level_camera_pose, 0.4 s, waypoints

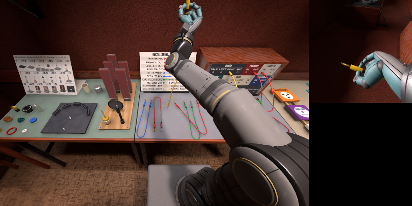R 106 86 513, -34 -60 72, 90 0 43, 1, tips 15 29 90, 17 47 92, 6 38 52. Base. Head 0 49. Camera 709, 0 75 66, 100 0 0
R526521378466440572590500543001t500500500i500500500m500500500 B500500500 E500500

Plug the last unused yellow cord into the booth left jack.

R526521378466440573590500543000t502510495i501491495
